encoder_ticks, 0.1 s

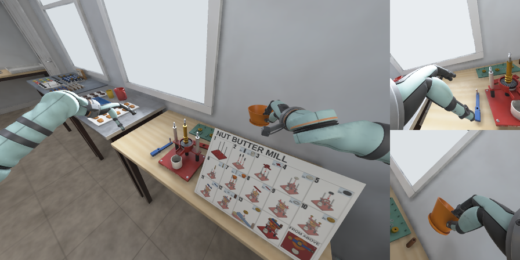R joints 78 78 -61 127 52 -84 109, 554 -227 1157, 57 -2 -82, 82 -6 57, 0, tips 13 31 104, 20 42 105, 6 45 105. L joints 46 72 -19 91 109 -66 41, 580 324 1108, 12 -50 -86, -98 7 -17, 81, tips 13 9 103, 20 -87 105, 5 -88 106. Torso joints 271. Base. Head 4 32. Camera 134 6 1412, 79 6 -61, 7 -100 -1
2940,2941,1353,3494,2642,1094,3285,0,13,31,104,20,42,105,6,45,105,2573,2863,1832,3078,3283,1294,2513,81,13,9,103,20,-87,105,5,-88,106,271,0,0,2048,2092,2413

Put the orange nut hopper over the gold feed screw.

2983,2819,1350,3469,2682,954,3349,0,15,41,101,18,37,103,5,40,103,2571,2864,1833,3079,3283,1295,2513,81,12,10,103,20,-89,105,5,-89,105,272,0,0,2048,2091,2413
